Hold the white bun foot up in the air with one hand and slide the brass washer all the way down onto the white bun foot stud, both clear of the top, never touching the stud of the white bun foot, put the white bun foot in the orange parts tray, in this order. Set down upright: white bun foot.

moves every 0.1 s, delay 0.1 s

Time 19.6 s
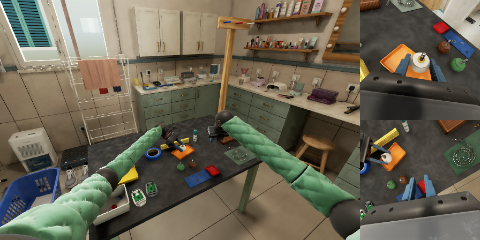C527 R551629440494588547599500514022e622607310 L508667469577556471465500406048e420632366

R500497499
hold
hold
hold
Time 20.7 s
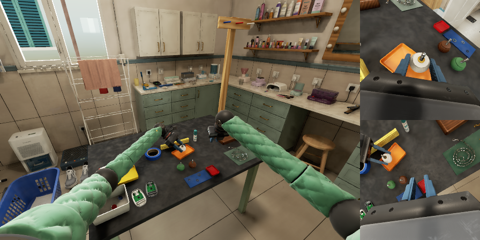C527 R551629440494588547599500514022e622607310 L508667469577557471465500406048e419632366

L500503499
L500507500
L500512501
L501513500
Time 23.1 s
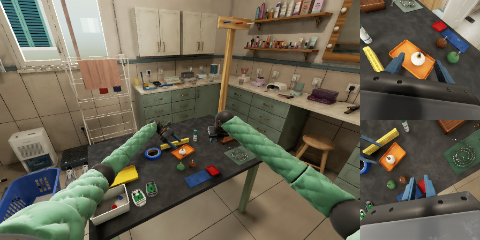C527 R551629440494588547599500514022e622607310 L498659474577557471465500406076e415626368

L490479502e510491508
R501498499 L496489500
L499495499
hold
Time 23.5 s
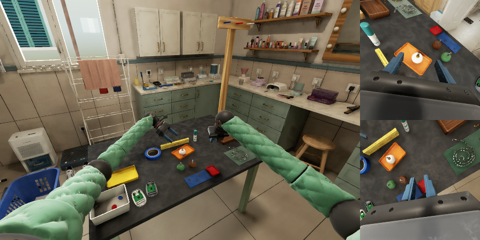C527 R551629440494588547599500514022e622607310 L493649476577557471465500406080e413622370

hold
hold
hold
hold
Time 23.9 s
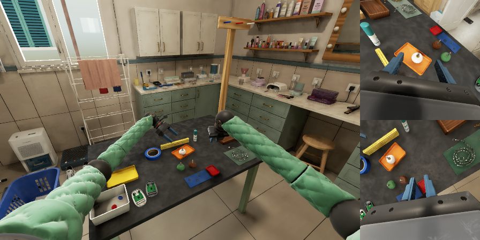C527 R551629440494588547599500514022e622607310 L492649476577557471465500406080e413622370

hold
hold
hold
hold
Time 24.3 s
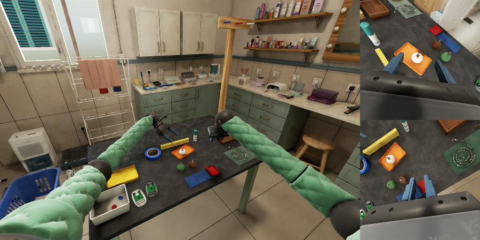C527 R551629440494588547599500514022e622607310 L492649476577557471465500406080e413622370

done
